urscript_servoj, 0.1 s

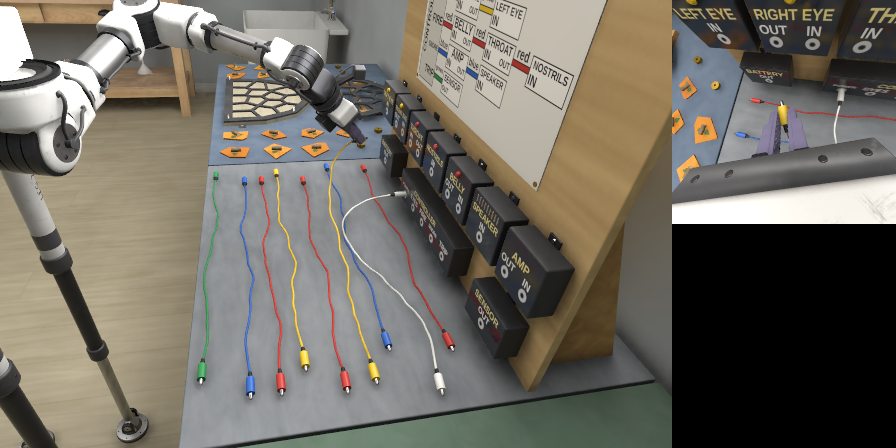R joints -74 109 93 111 -69 -63 -69, 815 193 155, 60 24 -76, 37 -93 0, 11. Torso joints 628. Base. Camera 574 -711 574, 18 79 -58, 98 -19 5
servoj([-1.2834, 1.8941, 1.6172, 1.9298, -1.2028, -1.0937, -1.2117])
rq_move(229)
set_torso([0.628])
set_base([0.000, 0.000, 0.0000])

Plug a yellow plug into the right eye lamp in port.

servoj([-1.2881, 1.8726, 1.5798, 1.8783, -1.2853, -1.0178, -0.9829])
rq_move(255)
